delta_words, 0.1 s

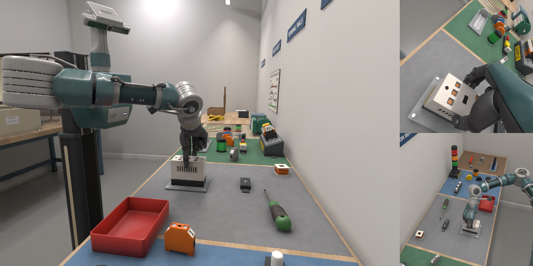R -33 219 686, -1 100 0, 16 0 99, 54, tips 15 10 124, 24 79 125, 6 79 125, -10 40 65, -22 39 59. Base. Camera 302, 0 19 98, 100 0 0

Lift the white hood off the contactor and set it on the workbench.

R up 1 away 1 close 16t501521498i499489499m500490498r500500497l501500498 B500500500
